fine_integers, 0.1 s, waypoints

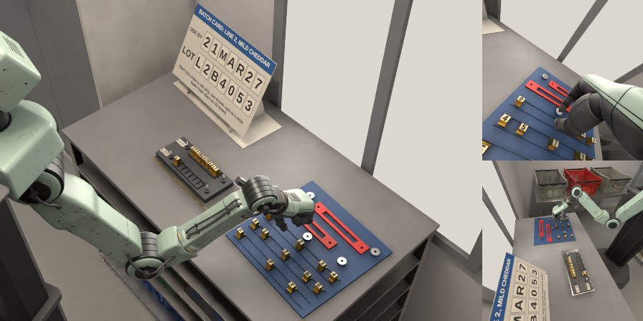R 477 -432 883, 0 1 -100, 85 -52 0, 8, tips 20 37 149, 21 75 150, 8 52 89, -13 48 80. Camera -517 -743 2249, 62 28 -73, 42 -91 0
47676,-43206,88264,-27382,-15294,-95,755,1972,3721,14868,2110,7531,14996,807,5243,8942,-1329,4846,7972

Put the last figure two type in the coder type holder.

46978,-45951,86245,-27452,-15877,-254,679,1964,3732,14864,2109,7524,15012,804,5247,8926,-1331,4836,7849
